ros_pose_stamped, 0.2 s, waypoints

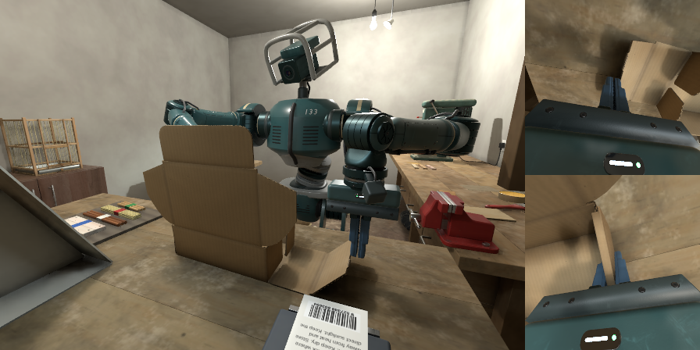R 561 -96 24, 44 0 -90, 1 -100 0, 10. L 538 275 67, 0 0 -100, 1 -100 0, 2. Base. Camera 971 302 298, -87 -44 -23, -45 89 -1
right_pose: {position: {x: 0.5610, y: -0.0962, z: 0.0237}, orientation: {x: 0.975, y: 0.007, z: 0.224, w: 0.000}}
right_gripper: {position: 0.0096}
left_pose: {position: {x: 0.5383, y: 0.2748, z: 0.0672}, orientation: {x: -1.000, y: -0.004, z: -0.001, w: 0.002}}
left_gripper: {position: 0.0017}
base: {forward: 0.0000, left: 0.0000, turn_left: 0.000}

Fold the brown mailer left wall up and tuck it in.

right_pose: {position: {x: 0.5606, y: -0.0933, z: 0.0218}, orientation: {x: 0.975, y: 0.011, z: 0.224, w: -0.001}}
right_gripper: {position: 0.0088}
left_pose: {position: {x: 0.5384, y: 0.2663, z: 0.0572}, orientation: {x: -0.999, y: 0.001, z: -0.001, w: -0.040}}
left_gripper: {position: 0.0217}
